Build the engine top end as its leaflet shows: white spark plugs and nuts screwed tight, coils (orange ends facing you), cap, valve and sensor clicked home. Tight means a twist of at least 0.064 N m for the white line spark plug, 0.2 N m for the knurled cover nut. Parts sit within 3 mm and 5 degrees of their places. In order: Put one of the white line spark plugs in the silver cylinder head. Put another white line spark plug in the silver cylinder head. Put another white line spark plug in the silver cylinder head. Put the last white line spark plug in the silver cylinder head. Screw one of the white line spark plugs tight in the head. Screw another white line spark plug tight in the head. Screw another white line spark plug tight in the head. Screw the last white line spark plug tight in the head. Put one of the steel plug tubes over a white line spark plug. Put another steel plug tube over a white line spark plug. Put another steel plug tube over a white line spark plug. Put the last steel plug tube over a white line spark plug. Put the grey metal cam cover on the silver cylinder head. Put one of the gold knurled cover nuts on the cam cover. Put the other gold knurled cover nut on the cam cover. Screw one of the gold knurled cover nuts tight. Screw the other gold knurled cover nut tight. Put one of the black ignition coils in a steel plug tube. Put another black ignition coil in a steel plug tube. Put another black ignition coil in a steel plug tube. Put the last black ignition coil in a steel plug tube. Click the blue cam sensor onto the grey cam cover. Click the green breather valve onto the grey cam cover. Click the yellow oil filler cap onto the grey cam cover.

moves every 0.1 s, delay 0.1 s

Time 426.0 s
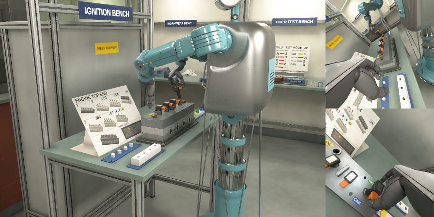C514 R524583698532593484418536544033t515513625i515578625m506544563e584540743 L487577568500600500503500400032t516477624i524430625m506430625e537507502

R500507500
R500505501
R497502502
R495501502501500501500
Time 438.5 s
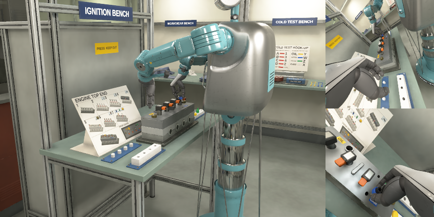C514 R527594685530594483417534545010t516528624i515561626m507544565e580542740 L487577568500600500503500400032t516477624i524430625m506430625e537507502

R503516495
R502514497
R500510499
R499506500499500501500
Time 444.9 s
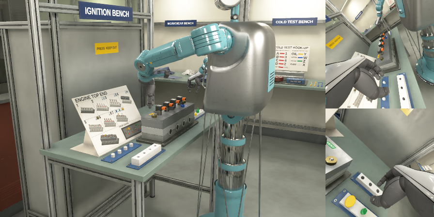C514 R554599745500600499412500548020t516523624i516571626m506543574e639519751 L487577568500600500503500400032t516477624i524430625m506430625e537507502

R518544515
R511538509
R505529503
R502516500
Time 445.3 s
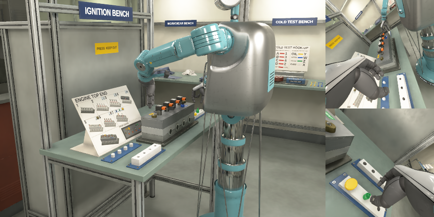C514 R561618752500600500412500548020t516523624i516571626m506543574e638523751 L487577568500600500503500400032t516477624i524430625m506430625e537507502

hold
hold
hold
hold
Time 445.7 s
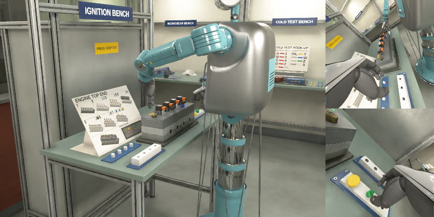C514 R562622752500600500412500548020t516523624i516571626m506543574e637526751 L487577568500600500503500400032t516477624i524430625m506430625e537507502

hold
R499499501
hold
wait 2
R500511500
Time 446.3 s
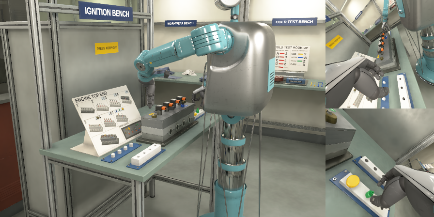C514 R561621752500600500412500548020t516523624i516571626m506543574e637526751 L487577568500600500503500400032t516477624i524430625m506430625e537507502

R500522501e489510501
R500525500
R499519501
R501512500
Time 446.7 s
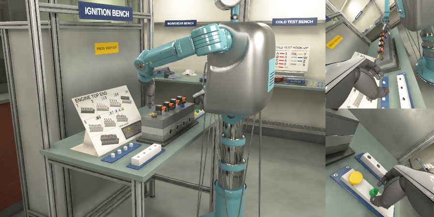C514 R561630752500600500412500548020t516523624i516571626m506543574e634529751 L487577568500600500503500400032t516477624i524430625m506430625e537507502

hold
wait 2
Rt500504500i500494499
hold
Rt500504500
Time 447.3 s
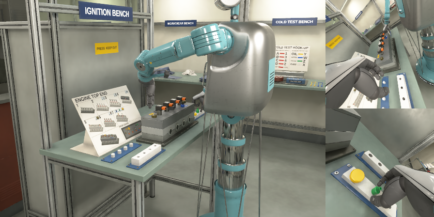C514 R561632752500600500412500548019t516523624i516570626m506543574e633531751 L487577568500600500503500400032t516477624i524430625m506430625e537507502

Rt499504500i499496500
Rt499504500
Rt500504500i500497500
Rt500504500i500496500
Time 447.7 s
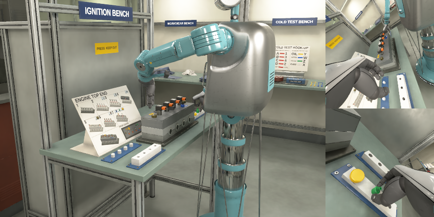C514 R561631752500600500412500548010t515528624i515564625m506543574e633531751 L487577568500600500503500400032t516477624i524430625m506430625e537507502

Rt500504500i500496500
Rt500501500i500498500
R499498500t501506498i501494498m500500498
R500493500t501511496i502489496m500500497
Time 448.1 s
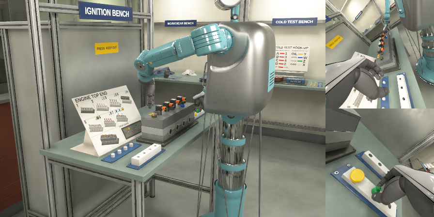C514 R561631752500600500412500548007t515531625i515563626m506543574e633531751 L487577568500600500503500400032t516477624i524430625m506430625e537507502

R500486500t501513496i502488496m500500497
R499480499t501514496i502487496m500500497
R498478497m500500497
R494474494500500499500t501514496m500500497
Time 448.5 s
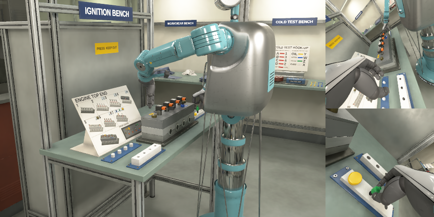C514 R561626752500600500412500548006t515532624i516561625m506543571e635528751 L487577568500600500503500400032t516477624i524430625m506430625e537507502

R488467488499500497500i502486496m500500497
R482461482497500496500i502486495m500500497
R480458478497500495500t501514496m500500497
R479457476497500495500m500500497
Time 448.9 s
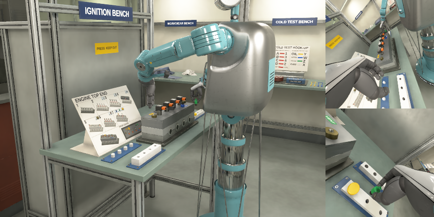C514 R557612748503600498412504548005t515532624i515561625m506544567e636523752 L487577568500600500503500400032t516477624i524430625m506430625e537507502

R478456476497500495500
R477458475497500494500m500501498
R475462472497500494500
R471470468497500494500e457502505
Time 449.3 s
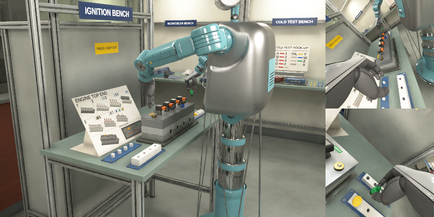C514 R548594737511599494413513548006t515532624i516561625m506544564e630522754 L487577568500600500503500400032t516477624i524430625m506430625e537507502

R467480465497500494500
R464489462497500494500
R463496460497500495500
R464500459497500495500
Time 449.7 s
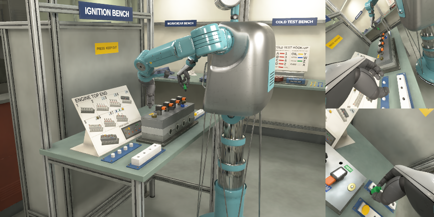C514 R534584722520597490414522547006t515532624i516561625m506545564e608524754 L487577568500600500503500400032t516477624i524430625m506430625e537507502

R464501459497500495500e443508482
R464502460497500495500e445504478
R465503461497500495500
R471507468498500497500
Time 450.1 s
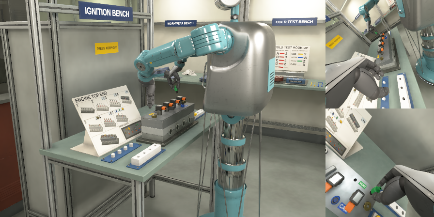C514 R519584705528595485417531546006t515532624i516561625m506545564e584528747 L487577568500600500503500400032t516477624i524430625m506430625e537507502

R480513478499500498500
R490518489
R496519496
R500515499
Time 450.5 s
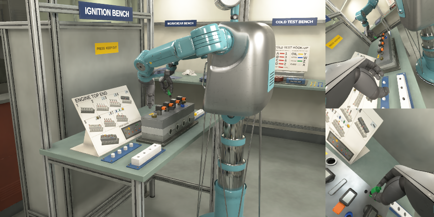C514 R510589694532593483418536545006t515532624i516561625m506545564e571531739 L487577568500600500503500400032t516477624i524430625m506430625e537507502

R501508500
hold
hold
R500500500
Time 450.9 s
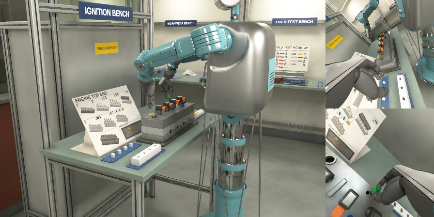C514 R510593694531593483418536545006t515532624i516561625m506545564e572533738 L487577568500600500503500400032t516477624i524430625m506430625e537507502

R500504499499500499500
R501511498499499498500
R501515497500499498500
R501515498500500498500
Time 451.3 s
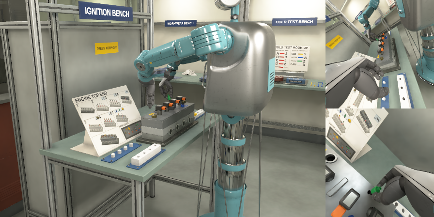C514 R510597694533593483418537544006t515532624i516561625m506545564e572534738 L487577568500600500503500400032t516477624i524430625m506430625e537507502

R501511499500500499500t502515495m500500499
R500507500
R499504501
R496502502
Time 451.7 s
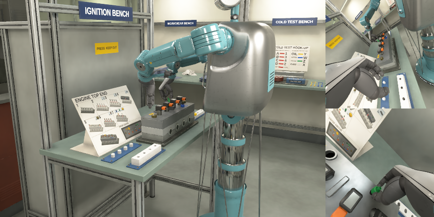C514 R510601693535592483419539544006t515532624i515561625m506545563e571537736 L487577568500600500503500400032t516477624i524430625m506430625e537507502

R497500501502500503500
R501500499504500508500
R505500498506500511500e508500506
R506501498507500513500e508501506
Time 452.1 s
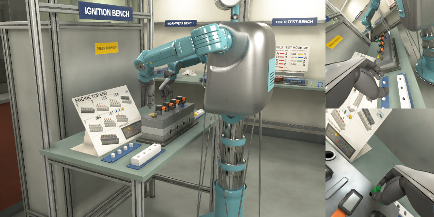C514 R510601693528595487416531545006t515532624i515561625m506545563e572537737 L487577568500600500503500400032t516477624i524430625m506430625e537507502

R506501497507500513500
R506501497507500513500
R505501497505500510500
hold
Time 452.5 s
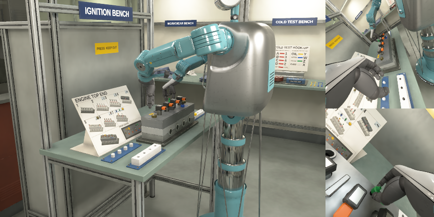C514 R512601692509600497412510547006t515532624i515561625m506545563e575539739 L487577568500600500503500400032t516477624i524430625m506430625e537507502

R501501500501500501500
hold
hold
R500495500
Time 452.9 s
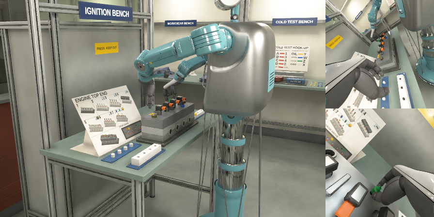C514 R512601692507600498412507547006t515532624i515561625m506545563e576540739 L487577568500600500503500400032t516477624i524430625m506430625e537507502

R499489500499500499500
R497488501497500495500
R496492502495500491500
R495495503494500488500
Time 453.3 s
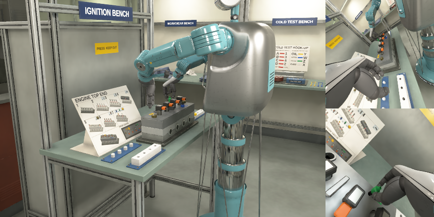C514 R512598693512599495413513547006t516532624i515561625m506545563e575538739 L487577568500600500503500400032t516477624i524430625m506430625e537507502

R495496503493500487500
R494496503493500487500
R495497502493500488500
R497498502496500492500e493493497
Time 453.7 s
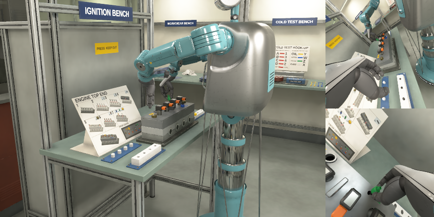C514 R510596694530594485417533545006t516532624i515561625m506545563e572535738 L487577568500600500503500400032t516477624i524430625m506430625e537507502

hold
hold
R500500500
R500501500500501501500
R502504500499502505500
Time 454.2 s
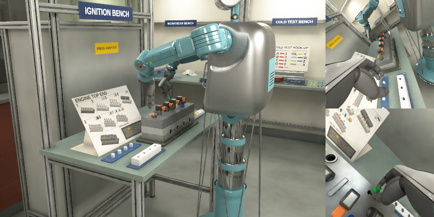C514 R510595694534592483419538544006t516532624i515561625m506545563e570533737 L487577568500600500503500400032t516477624i524430625m506430625e537507502

R505508499498502508500
R505511499499501506500
R503510500
R501508499500500501500
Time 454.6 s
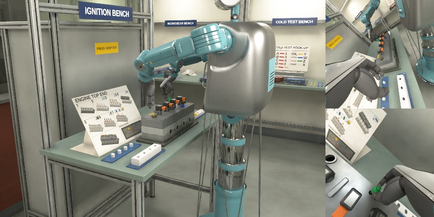C514 R511598693526595481417532545006t516532624i515561625m506545563e574536739 L487576568500600500503500400032t516477624i524430625m506430625e537507502

R499505500
R498503501
R497501502
R499501500502500505500
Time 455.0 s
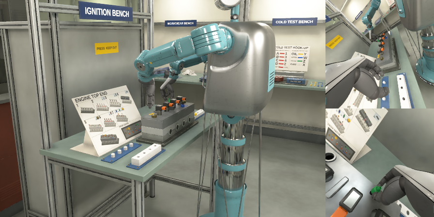C514 R511601693526595481417532545006t516532624i515561625m506545563e575537739 L487577568500600500503500400032t516477624i524430625m506430625e537507502

R502500498505500510500
R506501498507500512500
R506502497507500513500
R506502496507500513500
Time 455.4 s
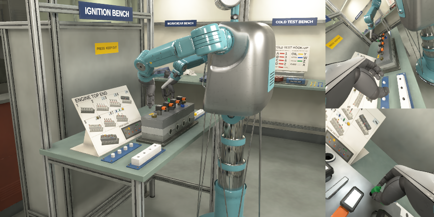C514 R511601693515598487414519547006t516532624i515561625m506545563e577538740 L487576568500600500503500400032t516477624i524430625m506430625e537507502

R506502497507500512500
R504501498504500508500
hold
hold
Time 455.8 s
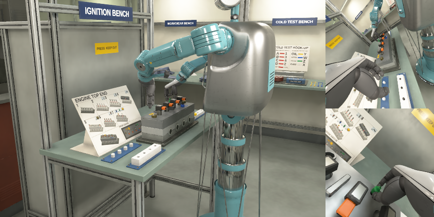C514 R513601692498600496412501548006t516532624i515561625m506545563e580542740 L487577568500600500503500400032t516477624i524430625m506430625e537507502

hold
R501506499502500502500
R502511499502500504500e501505498
R502512499501500503500
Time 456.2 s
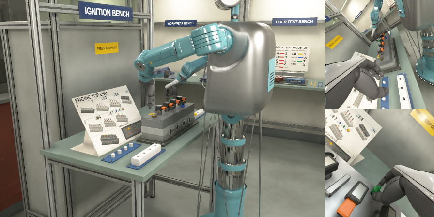C514 R513602692497600497412499548006t516532624i515561625m506545563e581542740 L487577568500600500503500400032t516477624i524430625m506430625e537507502

R501512500
hold
hold
R501502500
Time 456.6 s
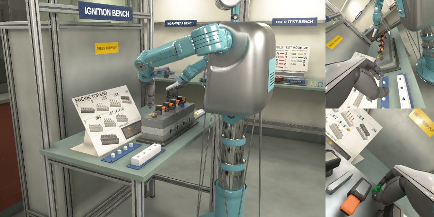C514 R513604692494600498412495548006t515532624i515561625m506545563e581543739 L487576568500600500503500400032t516477624i524430625m506430625e537507502

R501498500
R500498499
R500498499
hold
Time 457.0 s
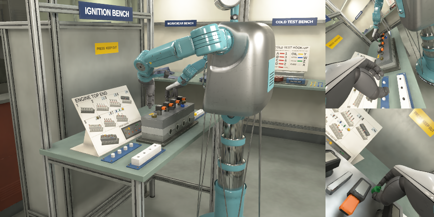C514 R513604692494600498412496548006t515532624i515561625m506545563e581543740 L487577568500600500503500400032t516477624i524430625m506430625e537507502

hold
Rt501510497i502489496
Rt500503499i500496499
Rt500499500i500501500
Rt500499500i500501500
Rt500498500i500501500
Rt500498500i500502500
Rt500494500i500505500m500500502
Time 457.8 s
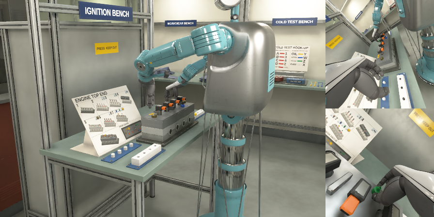C514 R513603692494600498412496548009t515531624i515564625m506545563e581543740 L487576568500600500503500400032t516477624i524430625m506430625e537507502

Rt500493500i500507500
Ri500505500m500499507
Rm500498508
R500499501i500501500m500499507
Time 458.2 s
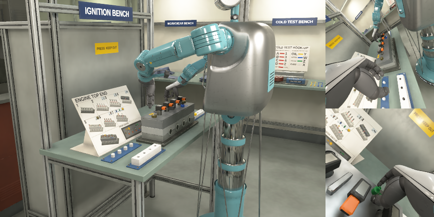C514 R513603692494600498412496548018t515524624i515570625m506544566e581543740 L487577568500600500503500400032t516477624i524430625m506430625e537507502

R500489500t500499501m500500502
R500477500m500500502
R499470501m500500502
R498471504e496483506
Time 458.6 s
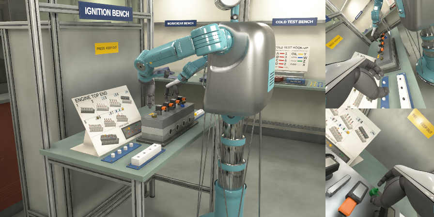C514 R513599692494600498412496548020t515522624i515571625m506543572e581541740 L487577568500600500503500400032t516477624i524430625m506430625e537507502

R495480515
R495489528501500499500m500501501
R509496538
R527499541500500499500
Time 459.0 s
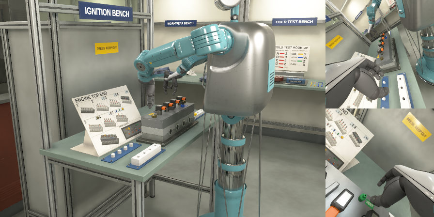C514 R512590698495600498412496548020t515522625i515572625m506543574e582535744 L487577568500600500503500400032t516477624i524430625m506430625e537507502

R536500541500500499500e551485521
R537500541500500499500e553482517
R537503541500500498500
R537508539
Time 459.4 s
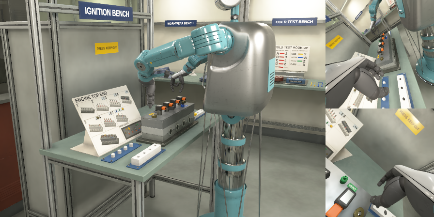C514 R525589716496600499412497548020t515522625i515572625m506544574e603529753 L487576568500600500503500400032t516477624i524430625m506430625e537507502

R537517535501500499500
R536528530501500498500
R532537522
R528543516
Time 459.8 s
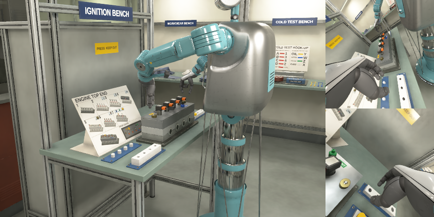C514 R541596731498600499412499548020t515522625i515572625m506544574e624525754 L487576568500600500503500400032t516477624i524430625m506430625e537507502

R525545511500501499500
R520543508
R512536505e496511498
R506528502e492509499
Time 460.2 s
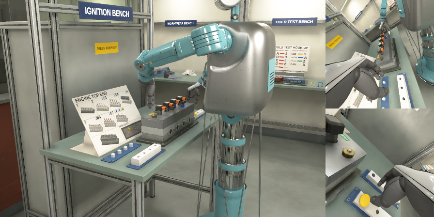C514 R552615736500600499412500548020t515522625i515572625m506544574e629528752 L487577568500600500503500400032t516477624i524430625m506430625e537507502

R501515500e494507499
hold
R500501500
hold
